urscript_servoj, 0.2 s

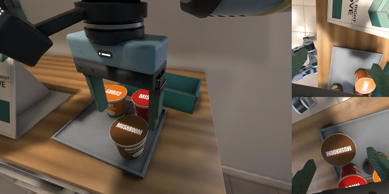R joints 158 6 -85 92 122 -96 -69, 402 46 1005, -1 1 -100, 37 93 0, 90. L joints 169 48 -92 96 123 -115 -57, 451 274 1083, 0 0 -100, 93 -37 0, 110. Torso joints 247. Base. Head 3 38. Camera 248 5 1159, 79 4 -62, 5 -100 0
servoj([2.7653, 0.1077, -1.4821, 1.6053, 2.1376, -1.6786, -1.2072]) # right
rq_move(47) # right
servoj([2.9427, 0.8437, -1.6053, 1.6742, 2.1423, -2.0067, -1.0021]) # left
rq_move(0) # left
set_torso([0.247])
set_base([0.000, 0.000, 0.0000])
set_head([0.0499, 0.6635])

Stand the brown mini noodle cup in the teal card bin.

servoj([2.7678, 0.1046, -1.4821, 1.6044, 2.1370, -1.6789, -1.2027]) # right
rq_move(40) # right
servoj([2.9434, 0.8426, -1.6055, 1.6730, 2.1442, -2.0102, -1.0020]) # left
set_base([0.000, 0.000, -0.0001])
